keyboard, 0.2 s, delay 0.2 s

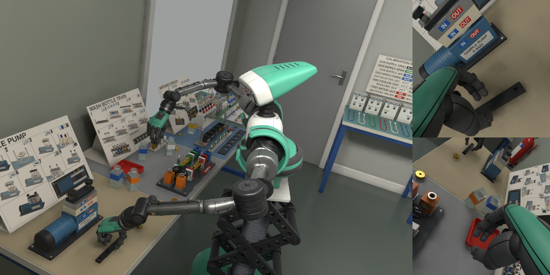R -109 720 1441, -1 100 1, -44 1 -90, 14, tips 15 33 124, 24 61 125, 7 61 125, -10 40 66, -21 40 59. L -179 857 898, -1 100 -1, 92 1 -40, 28, tips 15 -26 124, 24 -68 125, 6 -68 125, -10 -40 66, -21 -39 60. Base. Camera 882, 7 42 91, 99 -17 0

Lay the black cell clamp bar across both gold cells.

L> f5 s1
